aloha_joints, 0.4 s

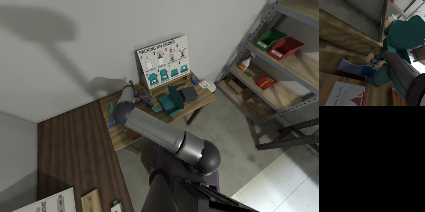R joints -74 80 -41 64 10 58 117, 484 375 821, 6 5 -100, 45 -89 -2, 33, tips 15 17 124, 24 66 126, 6 66 125, -10 40 65, -22 39 59. Torso joints 765. Base. Camera 6 169 1631, 47 8 -88, 18 -98 0
[-1.289, 1.401, -0.714, 1.122, 0.171, 1.009, 2.039, 0.35, 0.015, 0.017, 0.124, 0.024, 0.066, 0.126, 0.006, 0.066, 0.125, -0.010, 0.040, 0.065, -0.022, 0.039, 0.059, 0.765, 0.000, 0.000, 0.000]

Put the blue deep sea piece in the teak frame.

[-1.360, 1.255, -0.729, 1.354, 0.118, 0.862, 1.919, 0.18, 0.016, 0.036, 0.121, 0.023, 0.055, 0.123, 0.005, 0.056, 0.122, -0.010, 0.040, 0.062, -0.021, 0.040, 0.056, 0.765, 0.000, 0.000, 0.000]
